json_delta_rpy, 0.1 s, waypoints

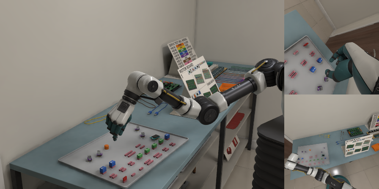R 671 -408 158, 3 -34 -94, 91 41 -12, 13, tips 14 27 124, 15 67 126, 6 43 74, -10 40 66, -21 39 60. Base. Camera 1356 586 722, -60 -74 -31, -78 63 0

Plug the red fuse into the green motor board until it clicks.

{"arm": {"position": {"x": 9.6, "y": 43.7, "z": -40.0}, "rotation": {"roll": -3.6, "pitch": -3.8, "yaw": -2.9}, "grip": 0.12, "thumb": {"thumb_x": -0.1, "thumb_y": -0.4, "thumb_z": -0.4}, "index": {"index_x": 0.3, "index_y": -0.7, "index_z": -0.6}, "middle": {"middle_x": -0.1, "middle_y": 0.0, "middle_z": -0.4}, "ring": {"ring_x": -0.1, "ring_y": 0.3, "ring_z": -0.8}, "little": {"little_x": -0.1, "little_y": -0.1, "little_z": -0.2}}, "base": {"forward": 0.5, "left": 0.5, "turn_left": 0.0}}
